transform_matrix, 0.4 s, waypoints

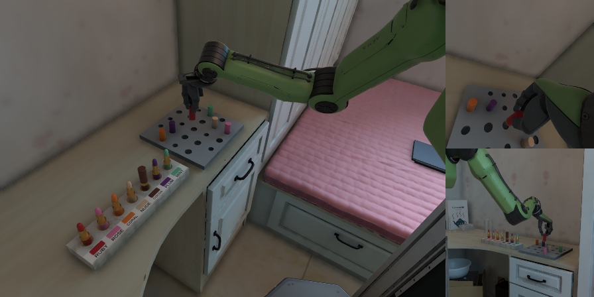R 519 -440 112, 0 0 -100, 55 -83 0, 12, tips 15 32 124, 24 58 125, 6 60 125, -10 41 59. Camera 370 276 601, 5 -74 -67, -99 -12 6
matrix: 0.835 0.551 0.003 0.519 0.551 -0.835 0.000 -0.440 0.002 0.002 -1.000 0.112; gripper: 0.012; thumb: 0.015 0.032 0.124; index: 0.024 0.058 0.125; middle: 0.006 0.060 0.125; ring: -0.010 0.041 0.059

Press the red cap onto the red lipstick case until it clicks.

matrix: 0.622 0.783 -0.003 0.551 0.783 -0.622 -0.002 -0.349 -0.003 -0.001 -1.000 0.153; gripper: 0.000; thumb: 0.017 0.051 0.118; index: 0.022 0.049 0.122; middle: 0.005 0.051 0.121; ring: -0.010 0.042 0.056
